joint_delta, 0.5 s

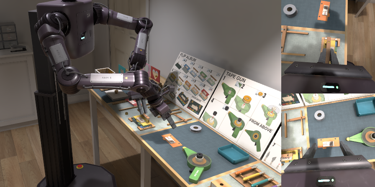R joints 43 35 -43 74 -60 -25 -126, 625 -170 107, 37 34 -86, 67 -75 -1, 78. L joints 75 27 -115 102 -27 -31 -77, 456 -23 65, 38 -37 -85, -70 -71 0, 13. Torso joints 820. Camera 899 -1435 771, -29 88 -38, 95 31 0

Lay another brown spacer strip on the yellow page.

L494505492483518508484497
